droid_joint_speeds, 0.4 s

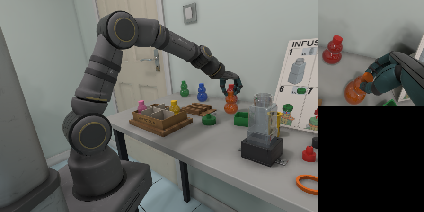R joints 32 23 1 93 -33 21 62, 541 -303 90, 29 0 -96, 46 -87 14, 20, tips 13 22 105, 18 55 105, 3 54 105. Torso joints 407. Base. Camera -290 -384 314, 86 42 -29, 40 -91 -13

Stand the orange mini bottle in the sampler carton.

[0.06, -0.05, 0.07, -0.06, 0.08, 0.10, -0.11, 0.97, 0.003, 0.033, -0.012, -0.002, -0.018, -0.007, 0.002, -0.003, -0.004, 0.000, 0.000, 0.000, 0.000]
